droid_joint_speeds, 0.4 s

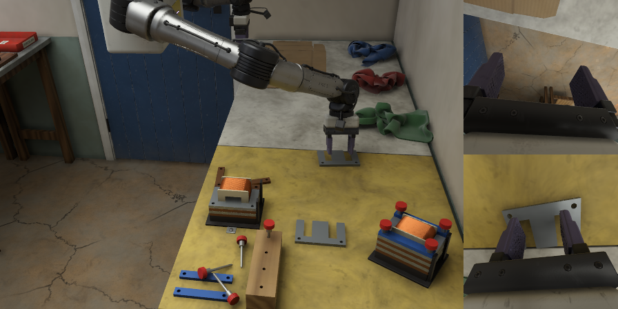R joints 75 23 -107 63 73 -74 -47, 619 -231 47, 2 -28 -96, -100 -8 0, 50. L joints -19 62 7 144 64 -103 44, 263 364 179, 0 0 -100, 0 -100 0, 94. Torso joints 405. Base. Camera 488 -1437 793, -13 83 -54, 99 13 -4

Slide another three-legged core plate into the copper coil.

[-0.10, -0.06, 0.00, -0.14, -0.03, 0.08, -0.04, 0.46, 0.00, 0.00, -0.01, 0.00, 0.00, 0.00, 0.00, 0.00, 0.000, 0.000, 0.000, 0.000]
